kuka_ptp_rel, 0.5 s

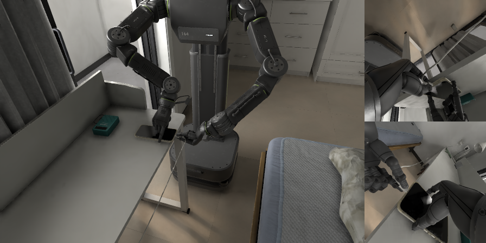R joints 78 17 -115 94 -146 72 -85, 521 -40 760, 1 -17 -98, 100 1 0, 52, tips 10 -3 105, 14 85 105, 6 37 54, -8 35 49, -17 32 45. L joints 49 32 -79 68 122 -49 101, 517 29 755, 6 -100 0, 14 1 99, 0, tips 13 -31 104, 14 -45 106, 5 -37 60, -8 -34 53, -18 -33 48. Torso joints 694. Camera 1217 327 1414, -74 -29 -61, -33 94 -6

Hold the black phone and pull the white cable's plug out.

R: GRIP(36.9)
L: SET_middle({middle_x 0.0, middle_y -0.1, middle_z -4.0})
L: SET_ring({ring_x 0.0, ring_y 0.0, ring_z -1.2})
L: SET_little({little_x 0.2, little_y -0.1, little_z -2.7})
